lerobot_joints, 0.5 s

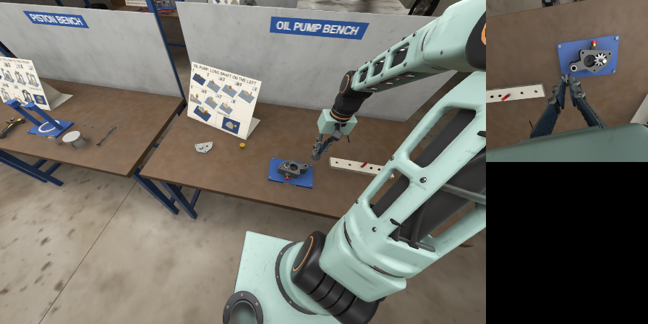R joints 24 22 20 112 -11 48 -6, 469 -59 156, 0 -1 -100, -13 99 -1, 11. Torso joints 395. Base. Camera -9 151 671, 56 13 -82, 22 -98 0
{"j1.pos": 24.2, "j2.pos": 21.7, "j3.pos": 20.1, "j4.pos": 111.6, "j5.pos": -10.7, "j6.pos": 48.1, "j7.pos": -5.7, "grip.pos": 8, "t1.pos": 395.4, "forward.pos": 0.0, "left.pos": 0.0, "turn_left.pos": 0.0}

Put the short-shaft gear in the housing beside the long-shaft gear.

{"j1.pos": 18.2, "j2.pos": 21.9, "j3.pos": 23.6, "j4.pos": 118.9, "j5.pos": -13.2, "j6.pos": 41.8, "j7.pos": 3.2, "grip.pos": 0, "t1.pos": 395.0, "forward.pos": 0.0, "left.pos": 0.0, "turn_left.pos": 0.0}
